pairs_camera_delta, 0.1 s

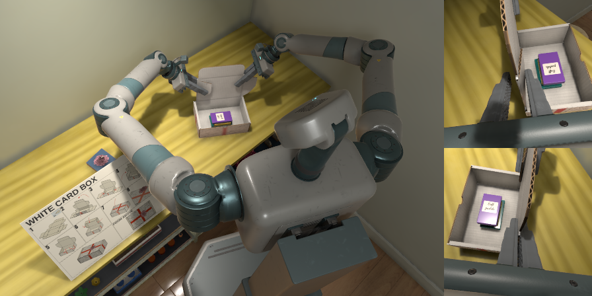R 66 -271 1556, -66 49 56, -21 -85 49, 3. L -76 -245 1552, 64 26 72, 21 85 -49, 24. Base. Camera 1367, 8 -50 -86

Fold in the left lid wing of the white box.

R: position x=-1 y=+4 z=+2 rotation rx=+0.1 ry=-0.2 rz=-0.4 grip=-3 | L: position x=+3 y=+9 z=-5 rotation rx=+0.3 ry=+0.1 rz=-0.6 grip=-18 | base forward=+0 left=+0 turn_left=+0.0
